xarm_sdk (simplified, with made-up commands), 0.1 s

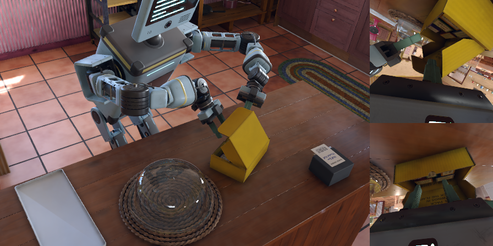R 534 -12 113, 64 12 -76, -17 99 2, 53. L 567 91 160, 34 -88 -33, 89 41 -20, 0. Base. Camera 1181 -1027 1104, -50 60 -63, 74 67 5
right.set_servo_cartesian([533.6, -11.8, 112.7, 178.6, 40.6, -171.1])
right.set_gripper_position(407)
left.set_servo_cartesian([566.5, 90.6, 159.9, -148.2, 67.5, 144.7])
left.set_gripper_position(0)
base.move(0.0, 0.0, 0.0)

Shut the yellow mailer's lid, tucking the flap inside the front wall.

right.set_servo_cartesian([531.2, -12.5, 114.1, 178.9, 37.6, -170.9])
right.set_gripper_position(716)
left.set_servo_cartesian([561.4, 90.4, 150.9, -148.2, 67.5, 144.7])
base.move(0.1, 0.0, 0.0)
